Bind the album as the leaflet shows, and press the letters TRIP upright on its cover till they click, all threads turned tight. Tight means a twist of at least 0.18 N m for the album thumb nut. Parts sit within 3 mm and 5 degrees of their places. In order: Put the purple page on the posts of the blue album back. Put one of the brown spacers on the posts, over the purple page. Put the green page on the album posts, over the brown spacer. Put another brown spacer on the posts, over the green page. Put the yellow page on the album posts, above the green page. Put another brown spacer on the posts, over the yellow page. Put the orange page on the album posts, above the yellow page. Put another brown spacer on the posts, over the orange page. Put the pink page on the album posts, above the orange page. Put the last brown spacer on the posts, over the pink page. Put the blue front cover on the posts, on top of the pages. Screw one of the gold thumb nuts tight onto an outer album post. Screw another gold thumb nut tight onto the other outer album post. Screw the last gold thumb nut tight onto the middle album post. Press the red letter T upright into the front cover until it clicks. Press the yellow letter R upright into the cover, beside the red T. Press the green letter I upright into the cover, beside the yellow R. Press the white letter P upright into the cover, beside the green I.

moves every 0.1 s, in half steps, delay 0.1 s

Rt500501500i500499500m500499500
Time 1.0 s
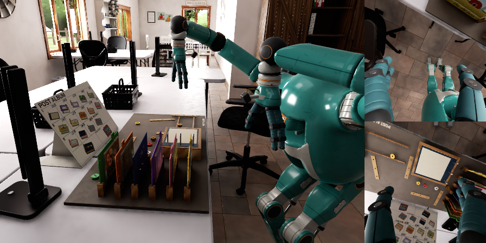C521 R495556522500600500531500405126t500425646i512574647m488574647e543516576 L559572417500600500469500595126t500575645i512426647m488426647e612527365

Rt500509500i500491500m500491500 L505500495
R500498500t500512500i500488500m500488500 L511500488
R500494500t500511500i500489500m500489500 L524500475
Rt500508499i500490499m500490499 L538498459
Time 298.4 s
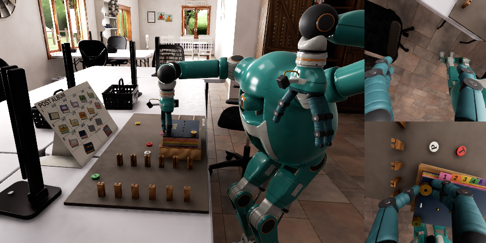C521 R485600489500600500479500598021t500481644i512521646m488518646e487551563 L570555388500600500466500594126t500575645i512426647m488426647e644509389

Rt500499501i500497501m500503502
Rt500498501m500503501
Ri500495500
Ri500494500
R500500500i500494500
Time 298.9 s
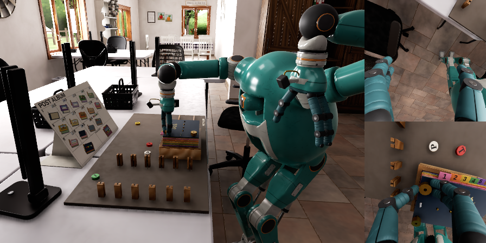C521 R485600489500600500479500598022t500479646i512516647m488520647e487551563 L570555388500600500466500594126t500575645i512426647m488426647e644509389

Ri500495500
Rt500507498i500495498m500495499
Rt500515494i500490495m500489496
Rt500521491i500485493m500484494
Ri500484493
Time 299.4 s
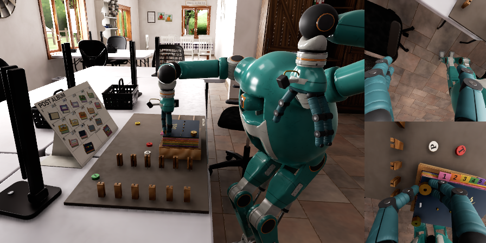C521 R485600489500600500480500598017t500481645i512514647m488516645e487551563 L570555388500600500466500594126t500575645i512426647m488426647e644509389

R500498500500506500500t500522490i500482492m500486495
R500498500500518500500t500525488i500479490m500484494
R500498500500536500500t500528486i500477489m500481492
R500498502500554500500t500530483i500475487m500479490
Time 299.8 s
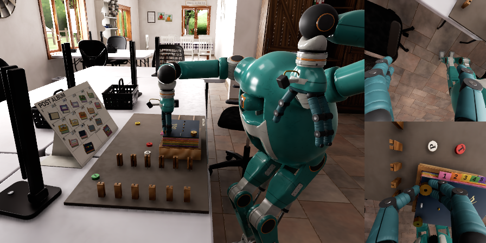C521 R485600489500600500489500599015t500483644i512513646m488516645e487551562 L570555388500600500466500594126t500575645i512426647m488426647e644509389

R500498502500562500500t500524488i500480491m500482493
R500498500502566500500i500482491
R502498500502566500500t500526486i500481490m500480491
R502498500500566500500t500529484i500479489m500477489
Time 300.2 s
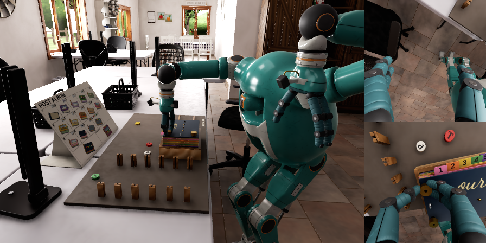C521 R484600489500600501534499594013t500483644i512510645m488517646e487551562 L570555388501600500466500594126t500575645i512426647m488426647e644509389

R504498501498556500500i500481490m500475488
R507498497500538500500t500529484i500485493m500472487
R507500497500526500500i500489495m500471486
R507500495500522500500i500493497
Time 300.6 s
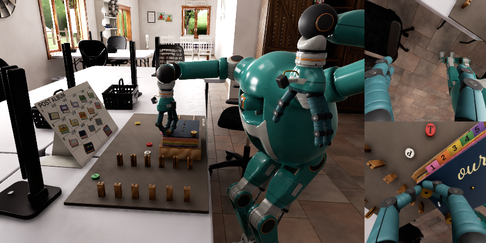C521 R484600490499600501565500576007t500485643i512502642m488518646e487552563 L570555388501600500466500594126t500575645i512426647m488426647e644509389

R507500495498522500500
R507500495498522500500
R507500495498524500500i500494497m500468484
R507500495500524498500e500494500
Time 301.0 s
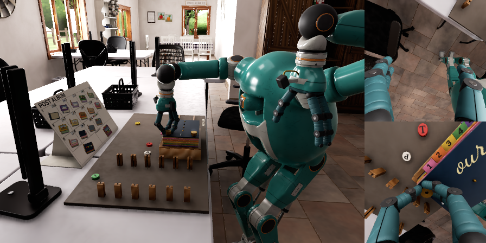C521 R483600490499600500576500565007t500486643i512501642m488519646e487552563 L570555388501600500466500594126t500575645i512426647m488426647e644509389

R502500498500496500500i500497499e500500500
Ri500501501m500466483
R502498498
hold
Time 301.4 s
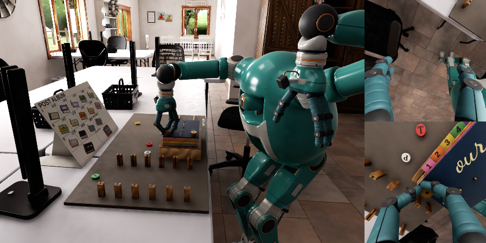C521 R483600490499600501576500565006t500486643i512499641m488520646e487552563 L570556388501600500466500594126t500575645i512426647m488426647e644509389

hold
R504498499500508500500
R504498499500514500500i500501501m500466482
hold
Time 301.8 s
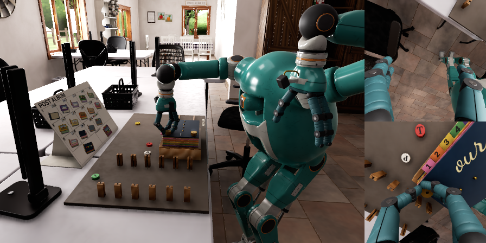C521 R483600490499600501579500561006t500486643i512499641m488520646e487552563 L570555388501600500466500594126t500575645i512426647m488426647e644509389

R504500499498506500500i500502502m500465482
hold
R504498499
R500500500500500500500
